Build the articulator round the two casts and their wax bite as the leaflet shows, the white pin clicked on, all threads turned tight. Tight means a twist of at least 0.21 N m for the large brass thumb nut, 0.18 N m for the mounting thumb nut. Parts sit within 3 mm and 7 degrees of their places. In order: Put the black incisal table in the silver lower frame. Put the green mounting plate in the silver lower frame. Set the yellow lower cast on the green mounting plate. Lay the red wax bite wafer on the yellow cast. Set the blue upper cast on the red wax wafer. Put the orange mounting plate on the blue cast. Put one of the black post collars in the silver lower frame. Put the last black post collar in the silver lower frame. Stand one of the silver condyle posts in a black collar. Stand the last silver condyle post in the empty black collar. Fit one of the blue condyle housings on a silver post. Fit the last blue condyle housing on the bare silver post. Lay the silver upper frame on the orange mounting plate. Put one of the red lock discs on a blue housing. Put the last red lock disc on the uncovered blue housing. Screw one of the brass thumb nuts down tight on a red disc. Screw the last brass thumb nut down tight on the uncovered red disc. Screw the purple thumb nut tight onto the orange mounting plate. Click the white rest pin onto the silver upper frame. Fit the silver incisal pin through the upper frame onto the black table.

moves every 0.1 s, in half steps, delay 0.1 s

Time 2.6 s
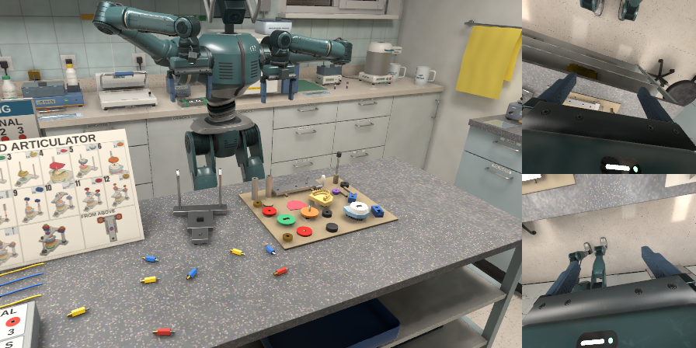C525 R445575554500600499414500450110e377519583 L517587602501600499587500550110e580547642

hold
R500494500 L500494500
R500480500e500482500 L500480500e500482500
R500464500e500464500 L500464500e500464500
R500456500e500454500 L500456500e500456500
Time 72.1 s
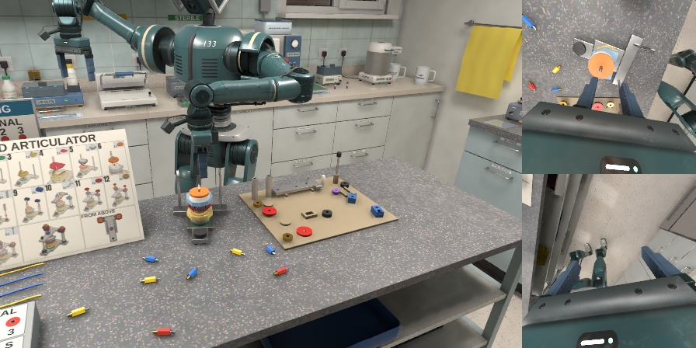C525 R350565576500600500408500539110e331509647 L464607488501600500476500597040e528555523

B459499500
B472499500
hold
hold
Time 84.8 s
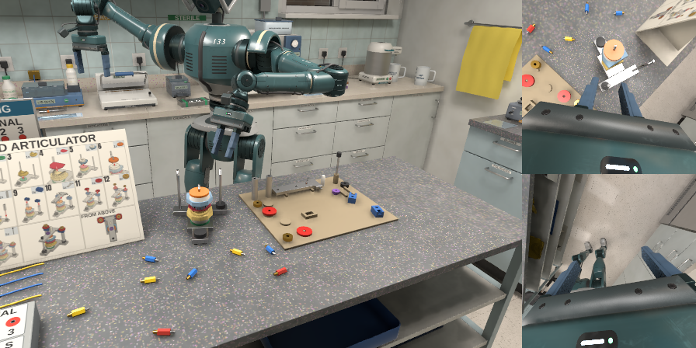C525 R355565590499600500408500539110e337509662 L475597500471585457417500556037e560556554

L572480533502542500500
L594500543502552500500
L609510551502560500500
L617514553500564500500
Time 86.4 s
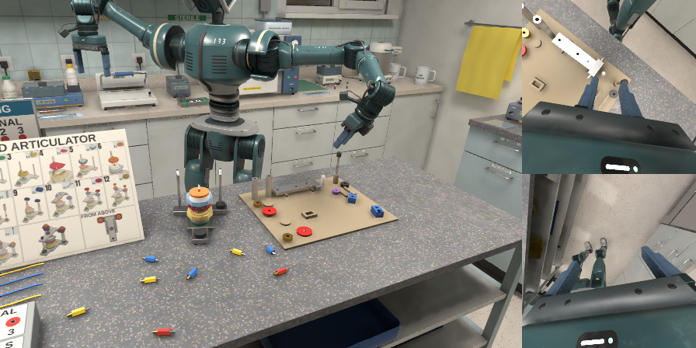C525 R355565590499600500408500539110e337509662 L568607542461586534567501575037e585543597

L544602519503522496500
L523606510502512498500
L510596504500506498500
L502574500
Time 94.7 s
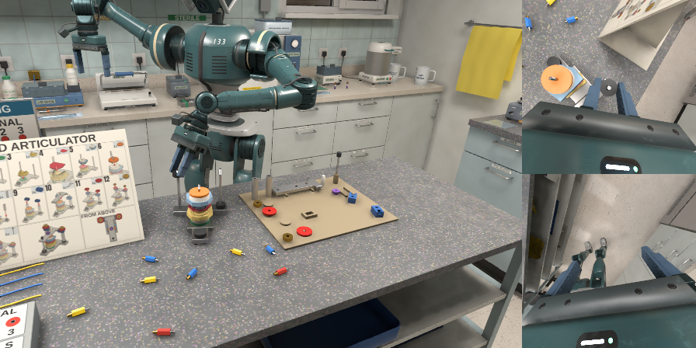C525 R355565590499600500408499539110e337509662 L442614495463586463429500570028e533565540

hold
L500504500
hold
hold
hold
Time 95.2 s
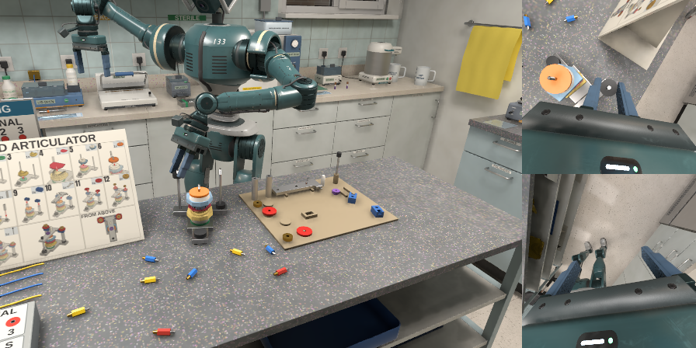C525 R355565590499600500408500539110e337509662 L442614495463586463429500570028e533565540

L500526500
L500554500
L500574502
L500574502
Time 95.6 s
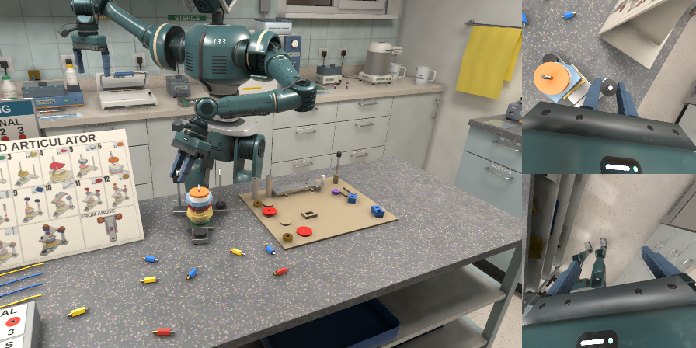C525 R355565590499600500408499539110e337509662 L442620495464586463429500570028e533567540

L502576502e491526505
L502572502
L500558502
L500542502
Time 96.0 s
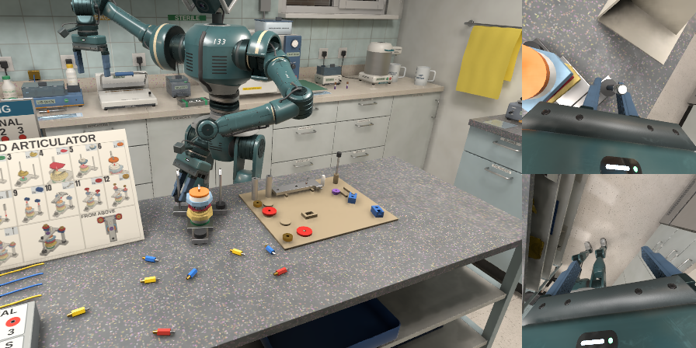C525 R355565590499600500408499539110e337509662 L442637495463585463429500570028e531575542

L500522502
hold
hold
L502502502502500500513
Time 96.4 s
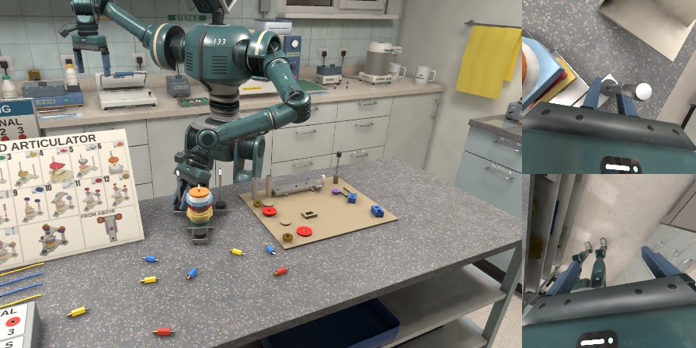C525 R355565590499600500408499539110e337509662 L442641495463585463429500570028e530576542

hold
hold
L502502498
hold
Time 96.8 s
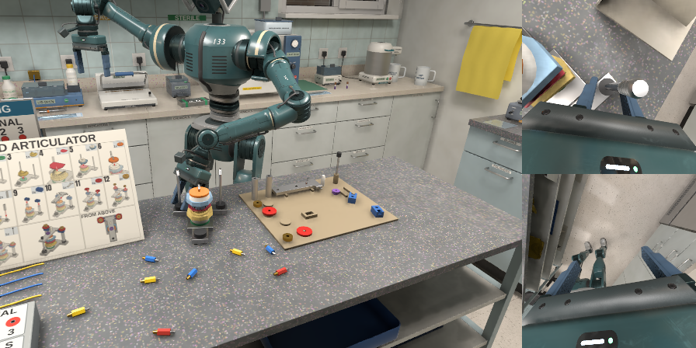C525 R355565590499600500408500539110e337509663 L441641495463585464429499570041e530576542

hold
hold
L500460498
L501416496500500500494
L499378496
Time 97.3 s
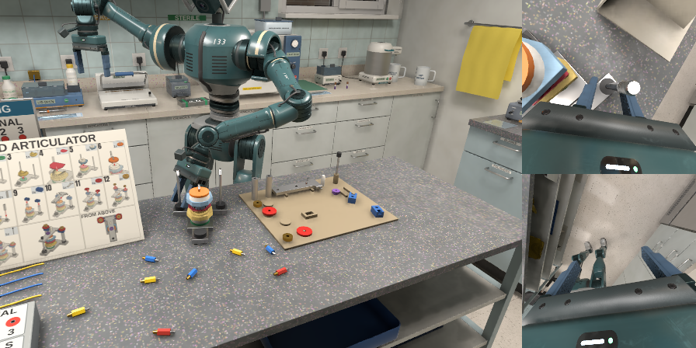C525 R355565590499600500408499539110e337509662 L442635495463585464429499570041e531575542

L502370500e512440488
L506364503500500498500
L514374504503498496500
L527400510507498493500
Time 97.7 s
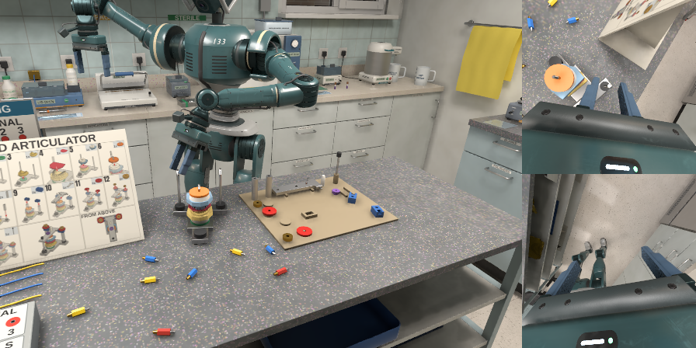C525 R355565590499600500408500539110e337509662 L443608495464586463429500570035e534563540

L544428517509500491500
L567464527514500486500
L590496534519498483500
L609526543523498479500
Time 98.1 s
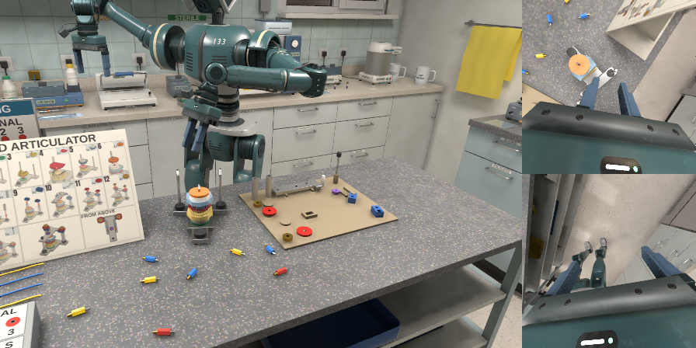C525 R355565590499600500408500539110e337509662 L454596500471591470428500570035e540556541

L622544547526496476500
L627552552526496474500
L625554552526498474500
L612554546524498477500
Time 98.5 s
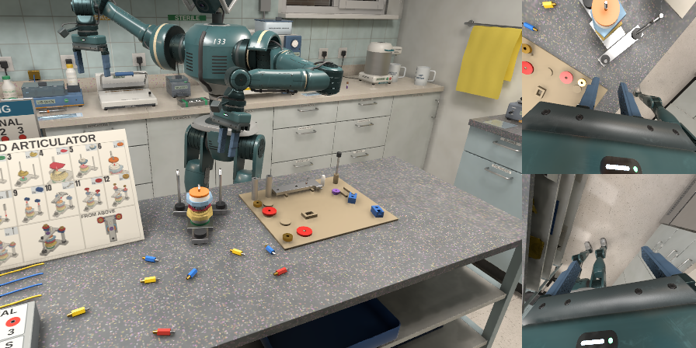C525 R355565590499600500408500539110e337509662 L480605510488598487427500568035e553555548

L593558537519498481500
L563566526514498488500
L536574516507500493500
L515564506503500496500
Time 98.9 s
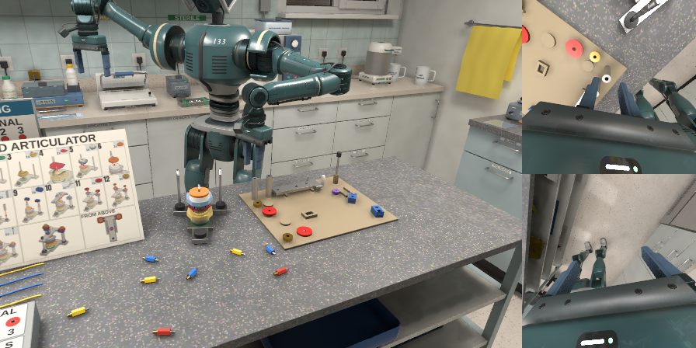C525 R355565590499600500408500539110e337509662 L497618517499600499426500567035e562556555

L506546501e496506497
L500524500
hold
hold
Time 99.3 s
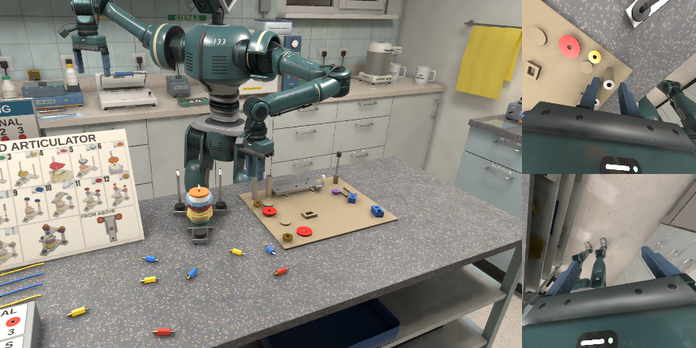C525 R355565590499600500408500539110e337509662 L498626517500600499426501567035e562558555

hold
hold
L500518500
L500534502502500500500
L500540502
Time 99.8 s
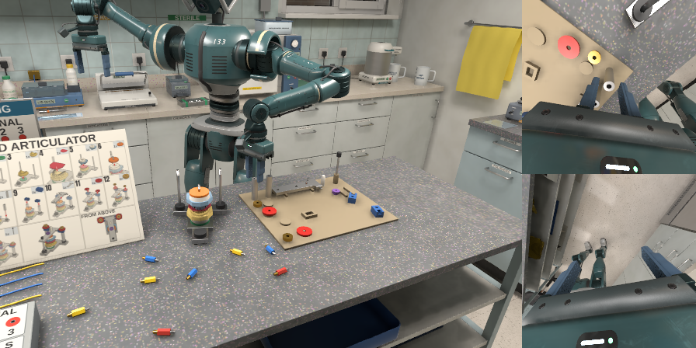C525 R355565590499600500408500539110e337509662 L498628517500600500426501567035e561559555

L500532500
L500518502
hold
L500500500
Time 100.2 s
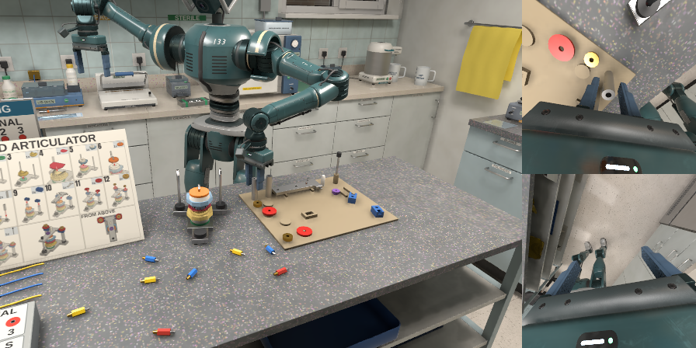C525 R355565590499600500408499539110e337509662 L498634517500600500426500567035e560561555

hold
L500500500500500500465
L500500500
hold
hold
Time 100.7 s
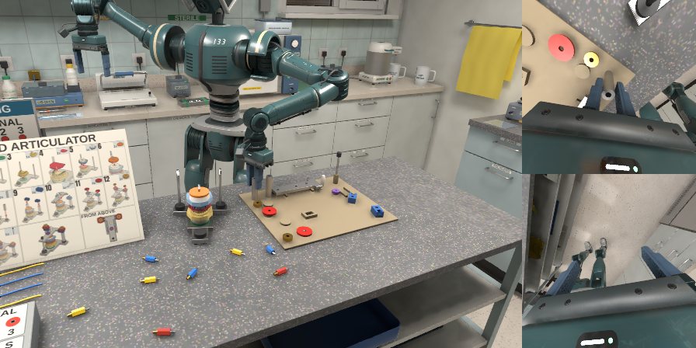C525 R355565590499600500408500539110e337509662 L498634517500600500426500567019e560561555

hold
hold
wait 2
L500462500
L494422497
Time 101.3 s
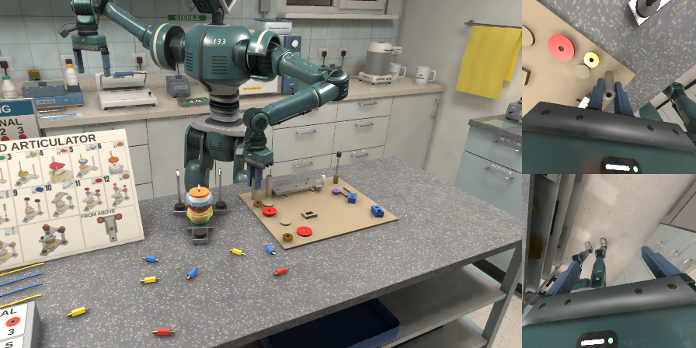C525 R355565590499600500408499539110e337509662 L498633517500600501426500567018e560561555

L479404491
L460408484
L431418473
L409426461500502500500e422482441
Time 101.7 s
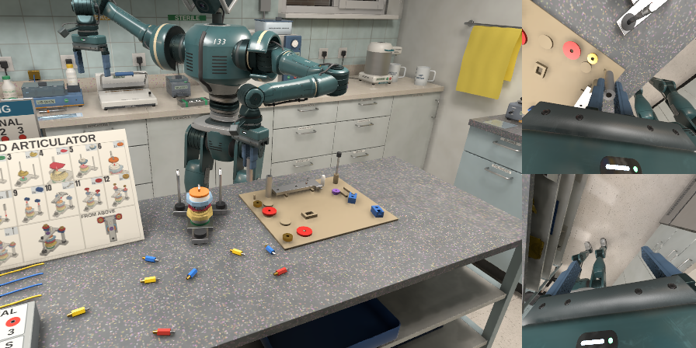C525 R355565590499600500408499539110e337509662 L492614515500600500426500567018e559557553

L395430457
L391430457
L389430456500502500500
L393430457
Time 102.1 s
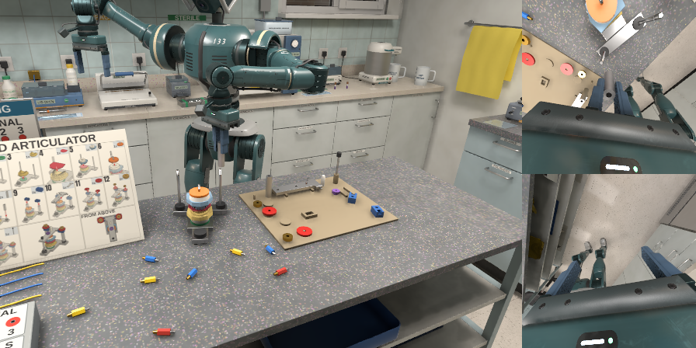C525 R355565590499600500408499539110e337509662 L470599506500600501427500568018e540553541

L401434460498502502500
L411442464
L426464470
L441488477
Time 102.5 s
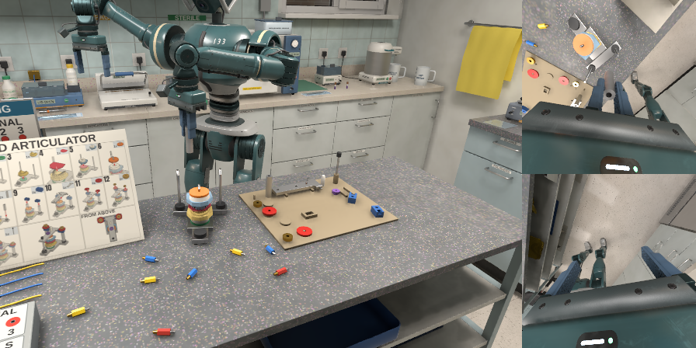C525 R355565590499600500408499539110e337509662 L450585499500600500428500569018e517547535

L462524484498502500500
L481552491
L494558497
L500544500
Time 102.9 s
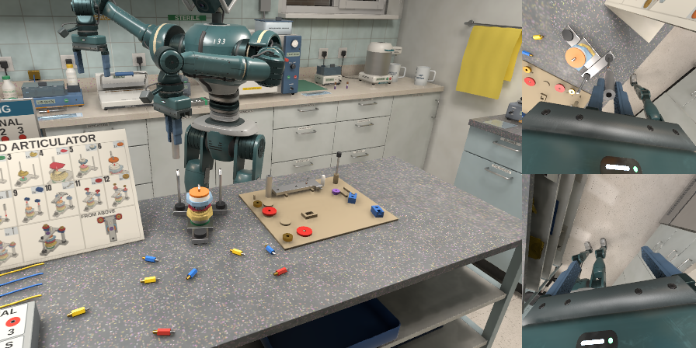C525 R355565590499600500408499539110e337509662 L442591496500600500428500570018e507547534

L500524500
hold
L500500500
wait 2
L500502500
L502506500502500500500
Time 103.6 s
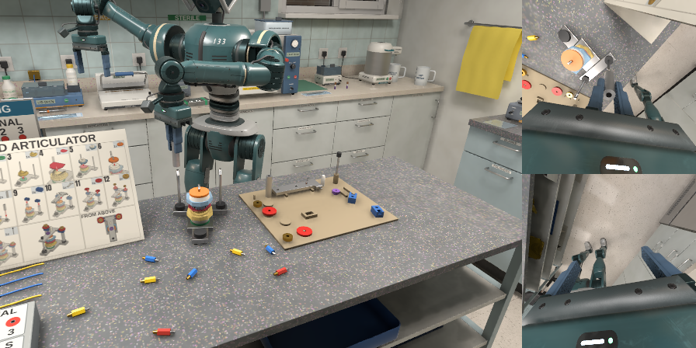C525 R355565590499600500408500539110e337509662 L442596496500600500428500570018e507550534

L502508500
L502510500
L502510500
L502510500
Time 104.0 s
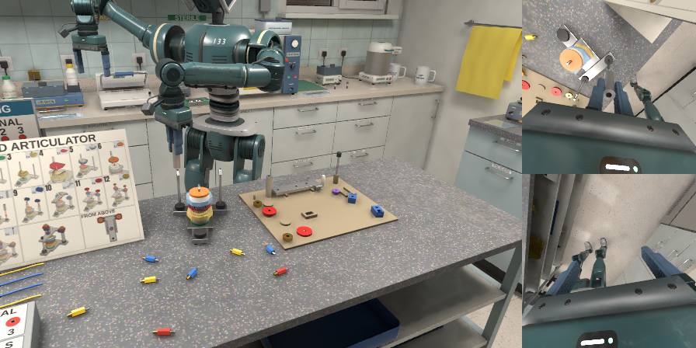C525 R355565590499600500408500539110e337509662 L443597496500600501428500570018e507551534

L500510500
L500510500
L500510500
L500510500
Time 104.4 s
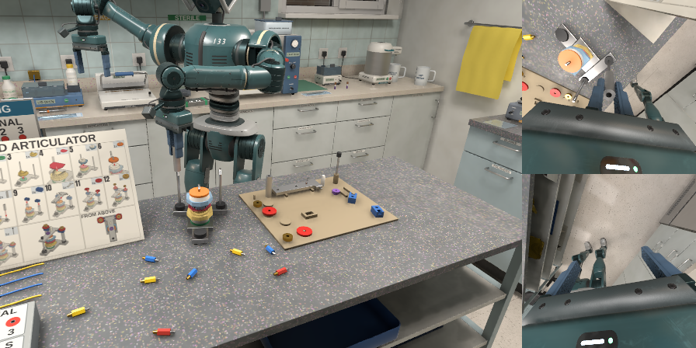C525 R355565590499600500408500539110e337509662 L443600496500600500428500570018e508552534

L500510500
L500510500
L500510500
L500510500
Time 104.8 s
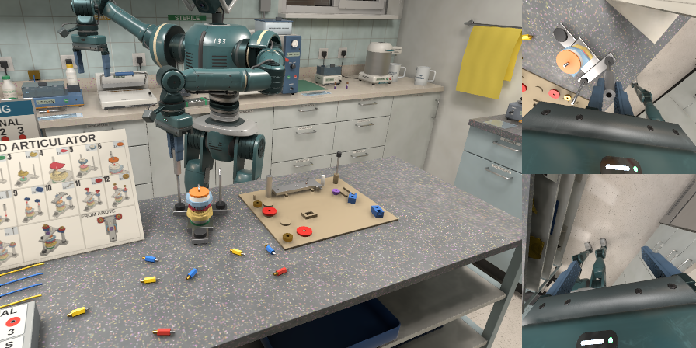C525 R355565590499600500408500539110e337509662 L443602496500600501428500570018e508553534

L500510500
L502512502
hold
L500504500
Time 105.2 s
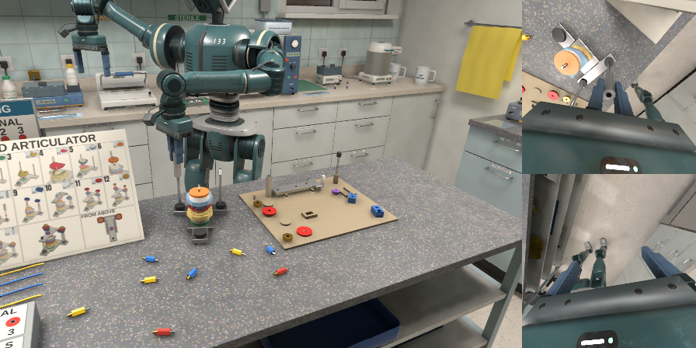C525 R355565590499600500408500539110e337509662 L443604496500600500428500570018e508554534

hold
hold
hold
L500524500
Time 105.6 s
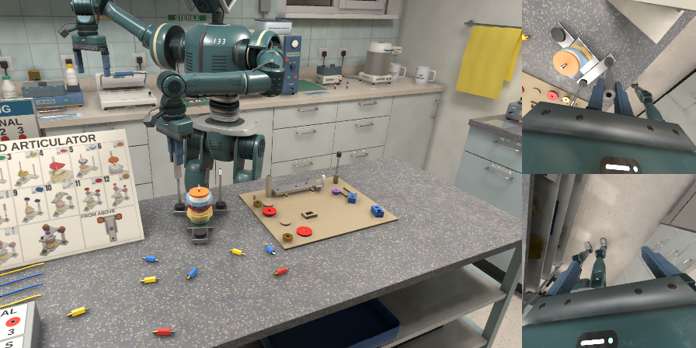C525 R355565590499600500408500539110e337509662 L443605496500600500428500570018e508555534

L500548500
L500564500
L500566502
L500566502
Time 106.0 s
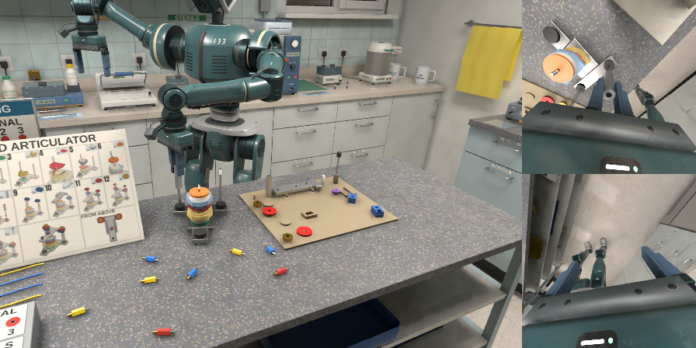C525 R355565590499600500408499539110e337509662 L443615496500600501428499570018e507558535

L502562502
L502550502
L502536502
L502520502
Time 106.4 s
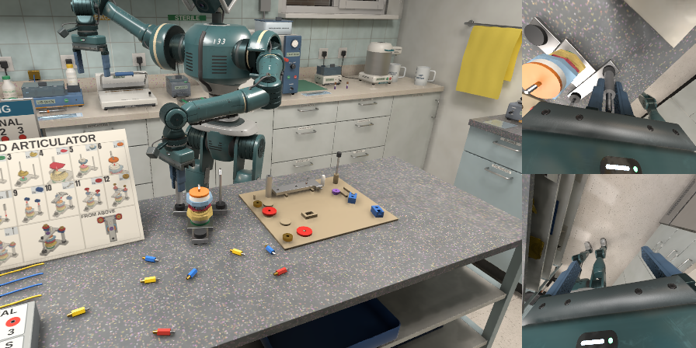C525 R355565590499600500408500539110e337509662 L443627496500600500428499570018e507564536

hold
hold
L500500500
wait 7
L500500500500500500511
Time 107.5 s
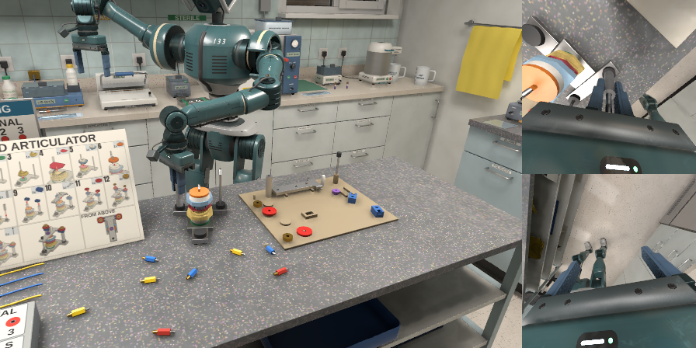C525 R355565590499600500408500539110e337509662 L443628496500600500428499570018e506565536

hold
hold
hold
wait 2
L500464500
